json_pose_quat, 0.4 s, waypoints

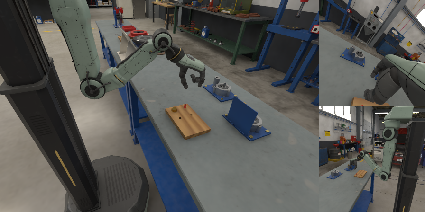R 515 -101 133, 14 -3 -99, 95 -28 14, 27, tips 19 24 148, 20 88 150, 8 52 89, -14 48 79. Base. Camera 112 -688 518, 30 75 -60, 93 -36 1
{"arm": {"position": [0.515, -0.101, 0.133], "rotation": [0.052, 0.799, 0.598, 0.047], "gripper": 0.027, "thumb": [0.019, 0.024, 0.148], "index": [0.020, 0.088, 0.150], "middle": [0.008, 0.052, 0.089], "ring": [-0.014, 0.048, 0.079]}, "base": [0.000, 0.000, 0.000]}

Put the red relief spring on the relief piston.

{"arm": {"position": [0.466, -0.127, 0.101], "rotation": [0.002, 0.805, 0.594, 0.002], "gripper": 0.028, "index": [0.019, 0.088, 0.150], "middle": [0.007, 0.052, 0.090]}}
